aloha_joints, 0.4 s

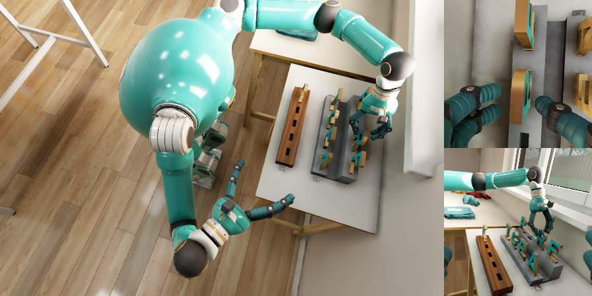R joints 36 41 65 130 -56 93 -118, 341 -301 1078, 44 89 -7, 88 -42 22, 126, tips 0 -75 146, 12 74 147, -12 74 147. L joints 115 42 -58 75 87 -86 57, 631 3 943, 20 -28 -94, -98 0 -20, 33, tips 0 25 145, 12 -25 147, -12 -24 147. Torso joints 363. Base. Camera 293 -469 1647, -12 36 -92, 95 31 0
[2.005, 0.725, -1.020, 1.304, 1.512, -1.496, 0.990, 0.26, 0.000, 0.025, 0.145, 0.012, -0.025, 0.147, -0.012, -0.024, 0.147, 0.637, 0.710, 1.135, 2.265, -0.979, 1.626, -2.056, 1.00, 0.000, -0.075, 0.146, 0.012, 0.074, 0.147, -0.012, 0.074, 0.147, 0.363, 0.000, 0.000, 0.000]

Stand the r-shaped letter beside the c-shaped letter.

[2.008, 0.722, -1.020, 1.300, 1.513, -1.499, 0.991, 0.15, 0.000, 0.018, 0.145, 0.012, -0.017, 0.147, -0.012, -0.017, 0.147, 0.637, 0.709, 1.135, 2.265, -0.979, 1.627, -2.056, 1.00, 0.000, -0.075, 0.146, 0.012, 0.074, 0.147, -0.012, 0.074, 0.147, 0.363, 0.000, 0.000, 0.000]
